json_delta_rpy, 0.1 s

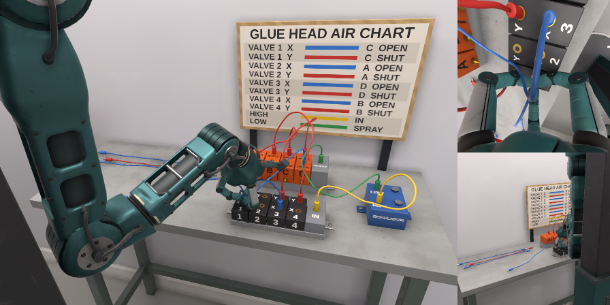R 391 -110 55, 21 4 -98, -95 25 -19, 8, tips 0 -12 135, 10 6 134, -11 7 135. Base. Camera -189 -326 534, 80 35 -48, 37 -93 -5

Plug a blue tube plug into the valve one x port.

{"arm": {"position": {"x": 0.1, "y": 0.0, "z": 4.9}, "grip": 0.00, "thumb": {"thumb_x": 0.0, "thumb_y": 1.0, "thumb_z": -1.0}, "index": {"index_x": -1.0, "index_y": -1.0, "index_z": -2.0}, "middle": {"middle_x": 2.0, "middle_y": -1.0, "middle_z": -2.0}}}
